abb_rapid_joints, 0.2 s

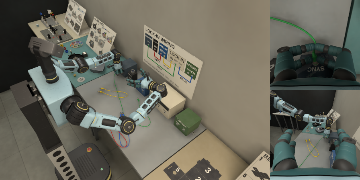R joints 49 28 -25 68 123 -92 14, 534 -107 303, -17 98 -11, 98 17 5, 112, tips 19 -66 131, 19 66 131, -19 66 131, -19 -66 131. L joints 56 9 -16 37 18 -91 -96, 619 263 27, 1 0 -100, 16 99 0, 0, tips 19 6 108, 19 -6 108, -19 -11 108, -19 10 108. Torso joints 771. Base. Camera -64 -888 1194, 42 55 -72, 80 -60 0
T_ROB_R: MoveAbsJ [49.2,28.4,-24.7,67.8,123.0,-91.8,14.1], vmax, fine, tool0;
T_ROB_R: g_MoveTo 111.7;
T_ROB_R: Set_thumb [18.6,-65.9,131.1];
T_ROB_R: Set_index [18.6,65.7,131.2];
T_ROB_R: Set_middle [-18.6,65.7,131.2];
T_ROB_R: Set_ring [-18.6,-65.7,131.2];
T_ROB_L: MoveAbsJ [55.6,8.7,-16.4,37.4,18.3,-90.6,-96.3], vmax, fine, tool0;
T_ROB_L: g_MoveTo 0.0;
T_ROB_L: Set_thumb [18.6,5.5,108.3];
T_ROB_L: Set_index [18.6,-6.0,107.7];
T_ROB_L: Set_middle [-18.6,-11.5,108.1];
T_ROB_L: Set_ring [-18.6,10.1,107.6];
Set_torso [771.5];
Set_base [0.0,0.0,0.0];

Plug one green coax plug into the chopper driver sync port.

T_ROB_R: MoveAbsJ [49.1,28.5,-24.7,68.0,123.0,-91.7,14.2], vmax, fine, tool0;
T_ROB_L: MoveAbsJ [55.9,8.5,-16.4,36.9,18.3,-90.7,-96.3], vmax, fine, tool0;
T_ROB_L: Set_thumb [18.6,-4.5,100.0];
T_ROB_L: Set_index [18.6,8.0,95.2];
T_ROB_L: Set_middle [-18.6,3.9,95.8];
T_ROB_L: Set_ring [-18.6,-4.2,96.1];
Set_base [-0.2,0.0,0.0];
